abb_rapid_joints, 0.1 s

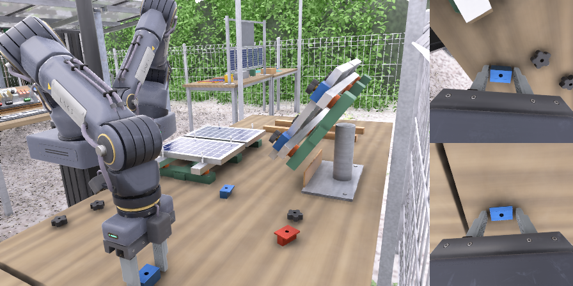R joints 34 62 17 49 -37 64 -14, 586 -473 19, 0 0 -100, -3 100 0, 56. L joints -49 72 12 88 -35 43 -35, 292 -204 20, 0 0 -100, 87 -49 0, 46. Torso joints 579. Base. Camera 907 -782 362, -49 82 -29, 87 50 -5
T_ROB_R: MoveAbsJ [33.8,62.4,16.7,49.3,-36.6,64.2,-14.2], vmax, fine, tool0;
T_ROB_R: g_MoveTo 55.9;
T_ROB_L: MoveAbsJ [-49.0,71.7,12.0,88.4,-34.6,42.9,-34.8], vmax, fine, tool0;
T_ROB_L: g_MoveTo 46.4;
Set_torso [578.6];
Set_base [0.0,0.0,0.0];

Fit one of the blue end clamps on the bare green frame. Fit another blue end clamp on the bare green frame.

T_ROB_R: MoveAbsJ [33.7,62.5,16.7,49.1,-36.6,64.3,-14.1], vmax, fine, tool0;
T_ROB_R: g_MoveTo 15.9;
T_ROB_L: MoveAbsJ [-49.2,71.7,11.9,88.4,-34.7,42.9,-34.6], vmax, fine, tool0;
T_ROB_L: g_MoveTo 13.8;
Set_base [0.0,0.1,0.0];
